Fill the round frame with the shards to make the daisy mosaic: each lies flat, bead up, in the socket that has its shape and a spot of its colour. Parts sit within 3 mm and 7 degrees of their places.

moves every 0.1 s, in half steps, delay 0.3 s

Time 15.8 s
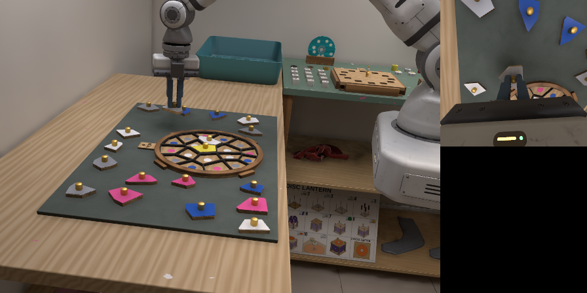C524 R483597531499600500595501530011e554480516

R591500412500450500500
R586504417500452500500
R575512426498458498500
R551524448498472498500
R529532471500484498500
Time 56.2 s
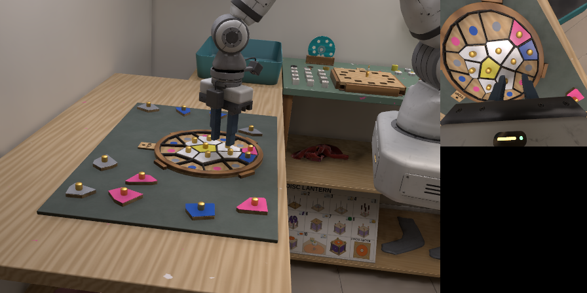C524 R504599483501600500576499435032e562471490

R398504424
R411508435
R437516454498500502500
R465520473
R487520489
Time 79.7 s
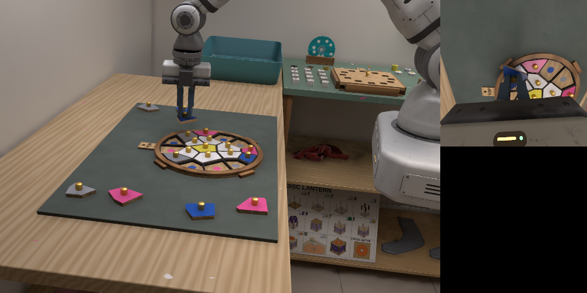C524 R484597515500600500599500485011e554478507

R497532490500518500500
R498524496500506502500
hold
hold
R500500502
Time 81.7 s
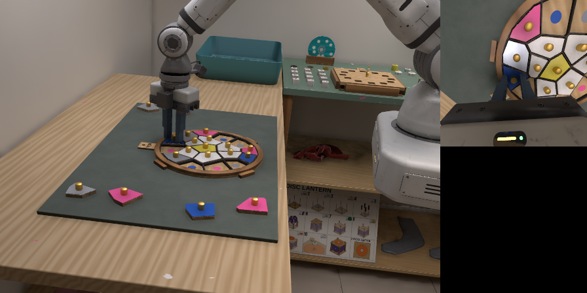C524 R481608507501600499584499446024e548485504

R501462510
R501458528500500500508
R501468564
R501482602
R502492631
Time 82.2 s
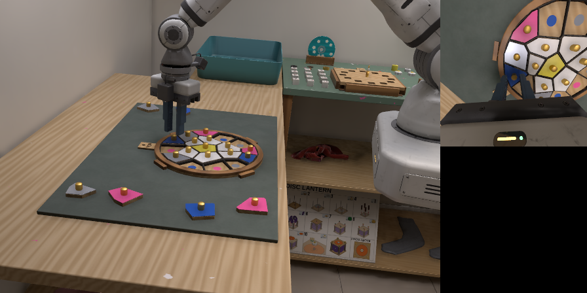C524 R481601509501600499584499446024e551482505

R503498642502500502500
R503500646
R503502646
R502504639
R502508620
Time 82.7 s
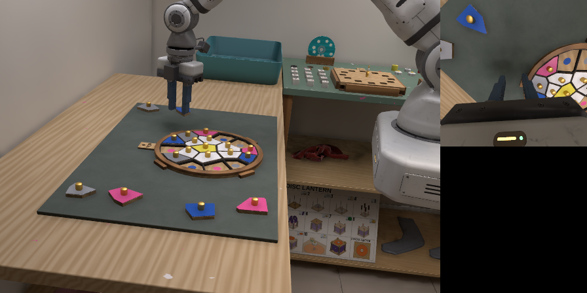C524 R481599537500600500584499446032e552483517

R501514582
R501520546
R500520518
R501516506
R500508500
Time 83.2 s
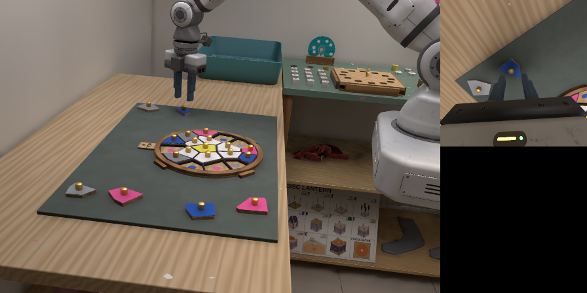C524 R482602567500600500584499446032e552491535

hold
hold
hold
R500512498
R500522498
R500526498
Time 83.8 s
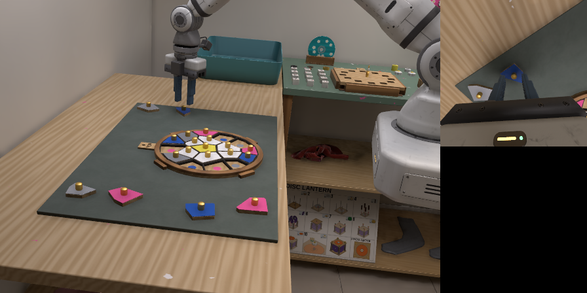C524 R482604568500600500584500446032e551492535

R500520498500500500468
hold
R502504500
hold
hold
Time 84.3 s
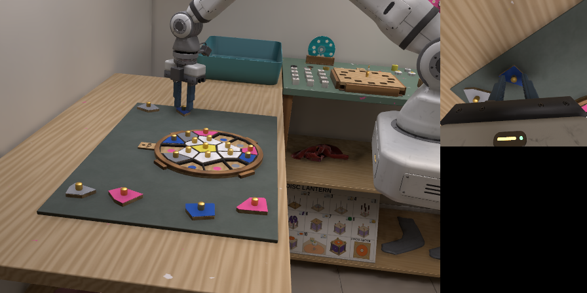C524 R482609567500600500584500446032e549495536

hold
hold
hold
R500496500
R500482500
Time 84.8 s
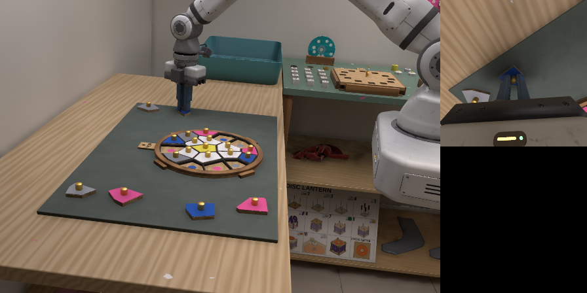C524 R482609567500600500584500446011e549495536

R500466498
R501448488500498500500
R505442471500494500500
R509456435500486500500
R516476398500478500500
R517492370500470500500
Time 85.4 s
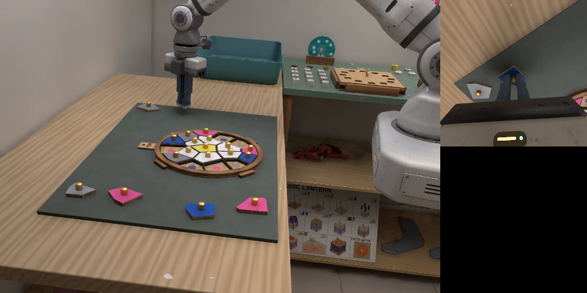C524 R482600565500600500585500447011e552489533

R519496357500468500500
R521498351498466500500
R521500349498466500500
R521500349498468498500
R521500351500468498500
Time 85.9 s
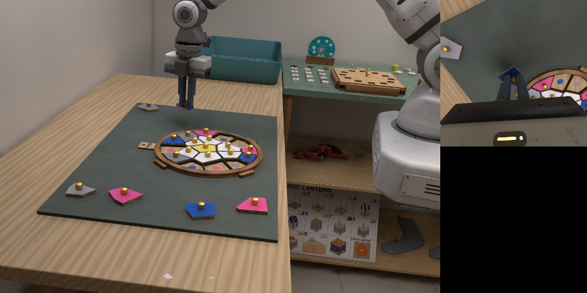C524 R486597533500600500595500470011e556478517

R521498351500466500500
R521500353498466500500
R520504361498470500500
R515512378498474500500
R511524414500482500500
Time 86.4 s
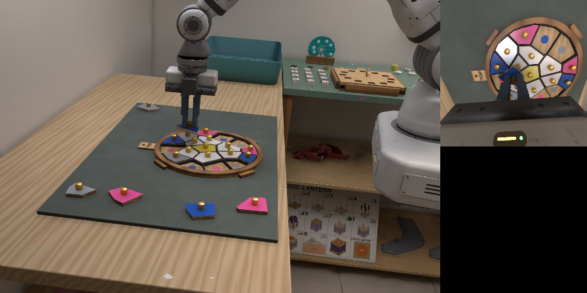C524 R492597495500600501600500499011e559474497

R507534453500490500500
R502532482498496500500
R501524494
R500512500
R500504502500500500500
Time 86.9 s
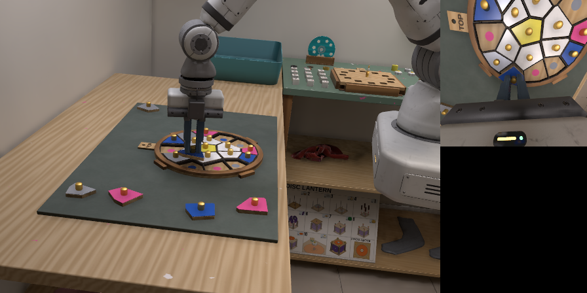C524 R494603476500600500599500513011e557476487

hold
hold
R500506500
R500512500
R500516500
R500516500500498500513
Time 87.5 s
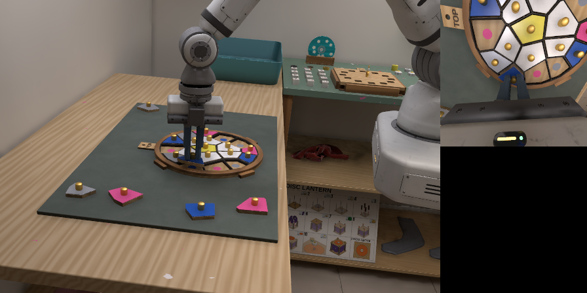C524 R494605476500600500599500514011e556477487

hold
hold
hold
hold
R500488502
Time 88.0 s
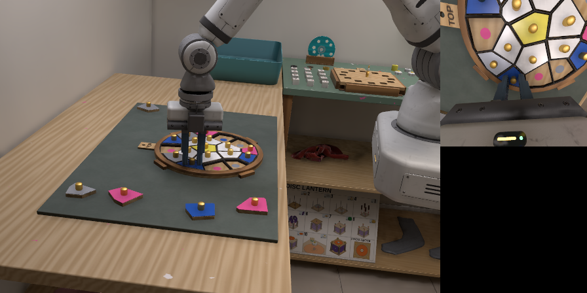C524 R494608476500600500599500514024e554479487

R500474500
R495462492
R484458478500500500508
R459468450
R433482420
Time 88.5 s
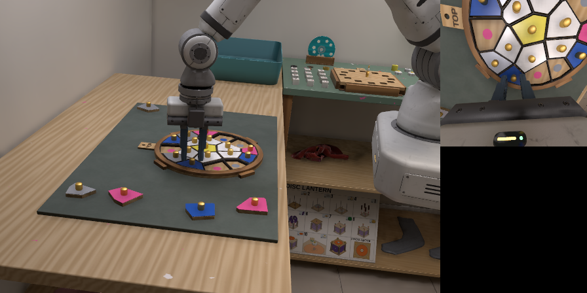C524 R494603475500600500599500514024e557477487

R417496398
R410500389
R413502394
R422508406
R445516433
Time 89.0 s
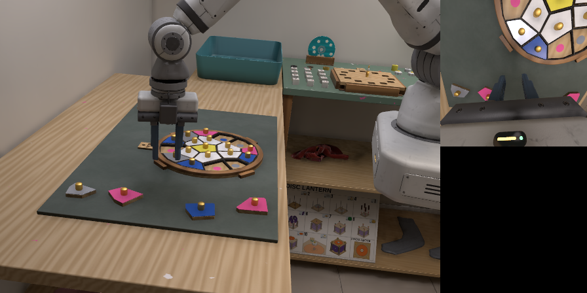C524 R477599455500600500599500514032e550487477

R470522463
R489520487
R496516496
hold
hold
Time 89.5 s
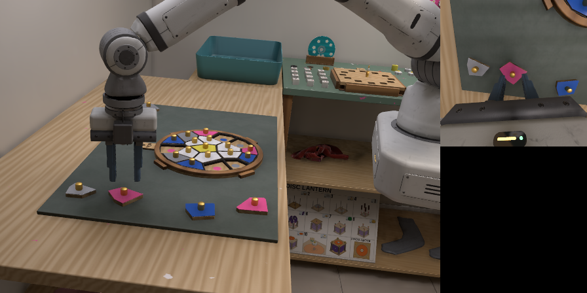C524 R465603441500600500599500514032e543502469

hold
hold
R500512500
R500522500
R500526500
R500520500500500500468
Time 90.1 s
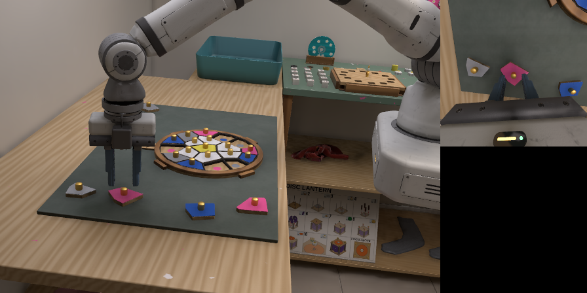C524 R465605441500600500599500514032e542503469

R502512502
hold
hold
hold
hold
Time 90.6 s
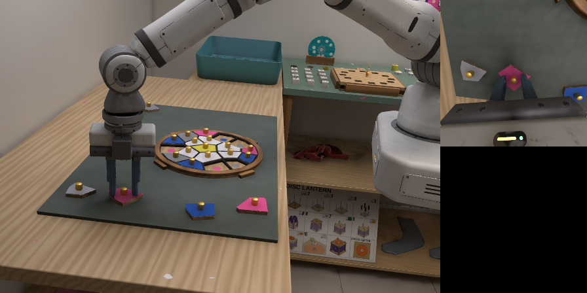C524 R465609441500600500599500514025e541505469

R500496500
R500482500
R502466500
R509448505500496500500
R520444516500486500500
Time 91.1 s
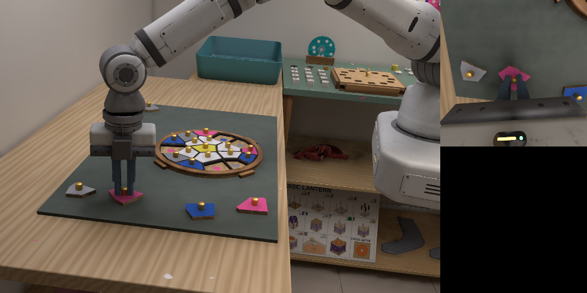C524 R465608441500600500599500514011e542504469

R544454538500466500500
R571474561500446500500
R592490577502432500500
R601496586502426498500
R606500588502422498500
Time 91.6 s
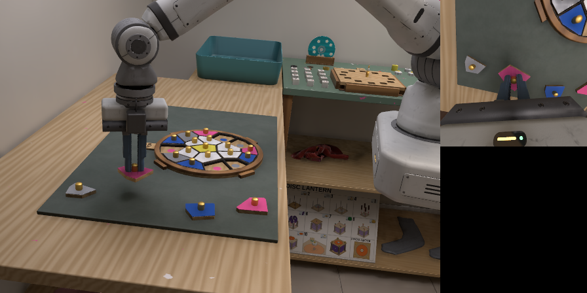C524 R473597448499600500593501536011e549490474

R604500588500422498500
R597506582500426498500
R586512572502436498500
R560524550502454500500
R533532529502474500500
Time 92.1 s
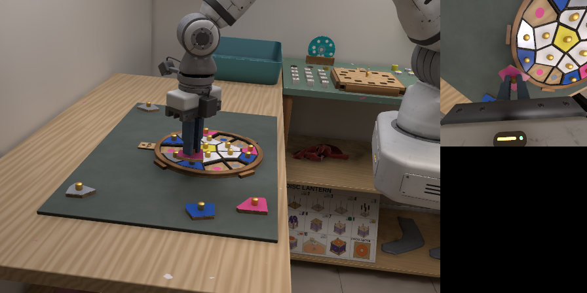C524 R499597469500600499552501586011e563472485

R513534511
R504526504500496500500
R502512500
R500504500
hold
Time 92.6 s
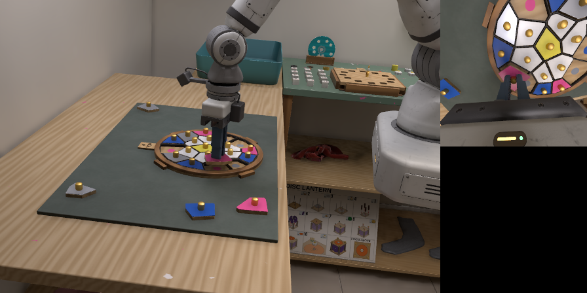C524 R508604476500600500531500595011e563471487

hold
R500504500
R500510500500500498500
R500516500
R500516500500500498513
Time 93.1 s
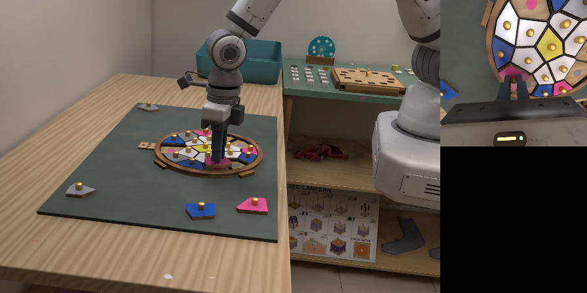C524 R508605476500600500531500595011e562472487

R500510500
hold
hold
hold
hold
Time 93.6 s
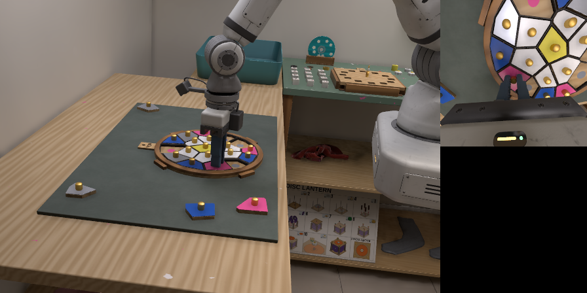C524 R508608476501600500531500595021e560473487

R500496500
R500486500
R500474498
R499464488500498502500
R495458472500494502508
R491468437500484500500
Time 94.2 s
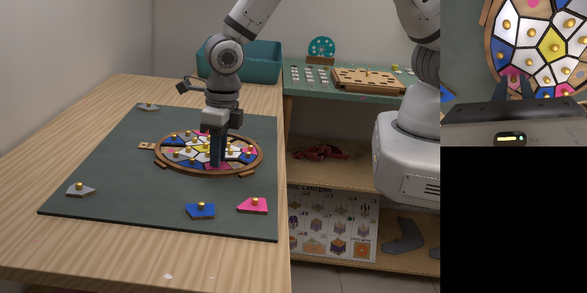C524 R508605476501600500531500595024e562472487

R486482401500476500500
R483496371500468500500
R482498361500466500500
R484502365500466500500
R484508381498470500500
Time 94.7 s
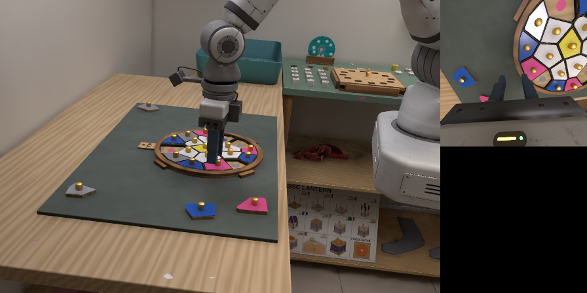C524 R505599458500600500515500599032e564472478

R487516417498478500500
R493522452498488500500
R498520482
R499516494
hold
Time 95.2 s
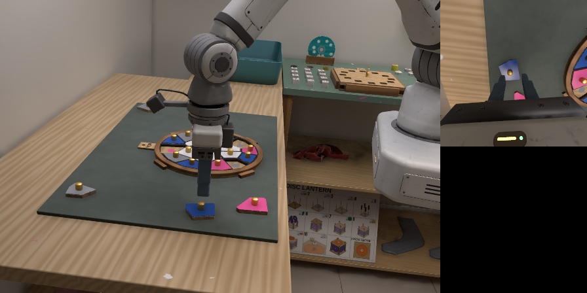C524 R501602432500600500493500600032e561480465

R500504502500500500500
hold
hold
R500510502
R500520502
R500526502
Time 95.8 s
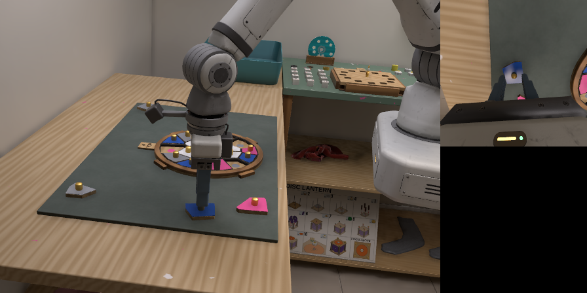C524 R501604432500600500493500600032e560481464

R500520500500500500468
R500512500
hold
hold
hold
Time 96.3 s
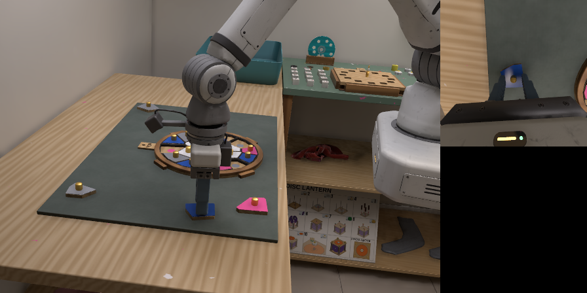C524 R501609432500600500493500600027e558484463

hold
R500496500
R500482500
R500466502
R503450512500508500500
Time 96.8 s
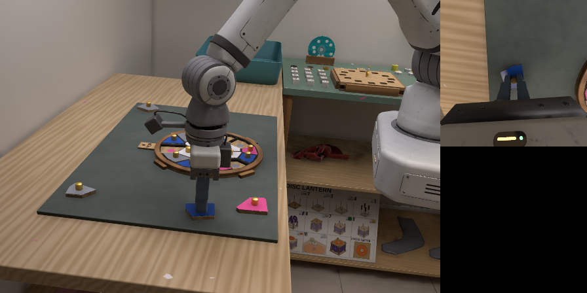C524 R501609432500600500493500600011e558484463

R505444528500520500500
R506456562500548500500
R510476595500574500500
R513492623500596500500
R514496635500606500500
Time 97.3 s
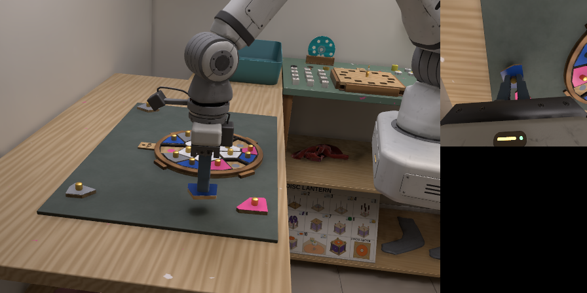C524 R502598438500600500508500600011e563476469

R516498639502610500500
R517500641502610500500
R517500641500610500500
R515500641500610500500
R515500641502610500500
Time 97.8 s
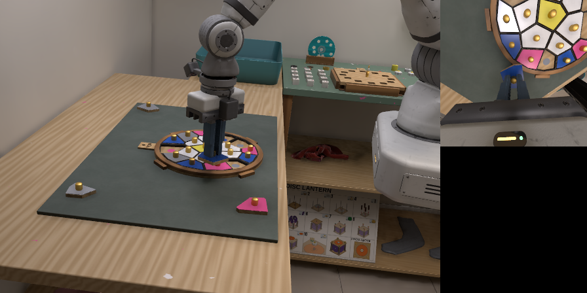C524 R506597471500600500584500554011e566469486

R516502639502610500500
R516504631502604500500
R512510615500590500500
R506524580500562500500
R503534546502536500500
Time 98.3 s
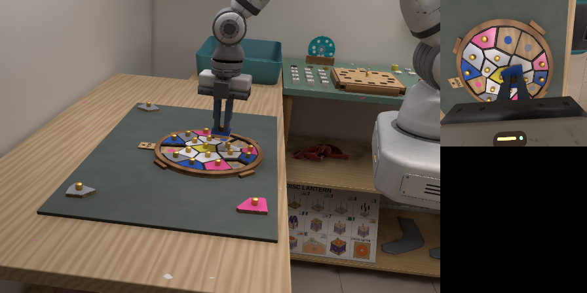C524 R510597506500600500593500462011e568466503

R502532518502514500500
R500524504
R500512500500500500500
hold
hold
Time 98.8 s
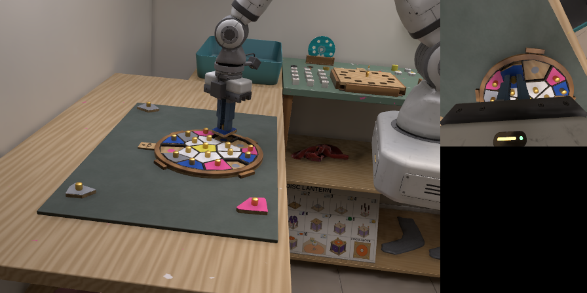C524 R511604518500600500576500435011e565469510

R500500500
hold
R500506498
R500510498
R500516498
R500514500500502500513
R502510500
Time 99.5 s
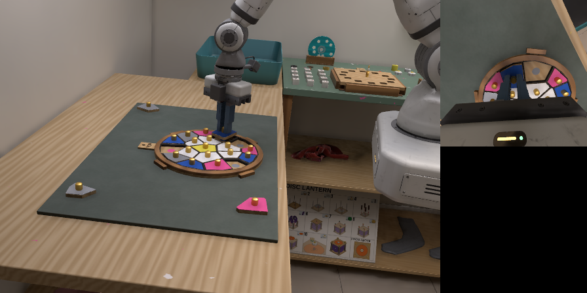C524 R511605518500600500576500435011e563470510

hold
hold
R500498500
R500488500
R498474502
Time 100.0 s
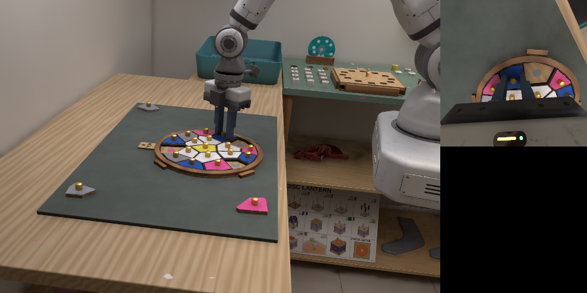C524 R511608518500600500576500435024e562472510

R493462507500498500500
R480458518500498500508
R454468545500498500500
R427482570500496500500
R407496590
